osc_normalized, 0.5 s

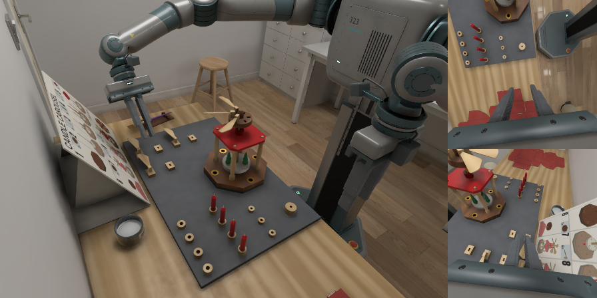R 770 -184 131, -9 61 -79, 99 14 0, 13. L 520 331 224, 1 0 -100, -100 -1 -1, 45. Base. Camera 952 495 622, -44 -65 -62, -85 52 6

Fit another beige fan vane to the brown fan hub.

[0.057, 0.093, -0.185, -0.001, -0.004, -0.107, 0.80, 0.001, -0.001, -0.001, 0.000, 0.000, 0.000, 0.30, 0.000, 0.000, 0.000]
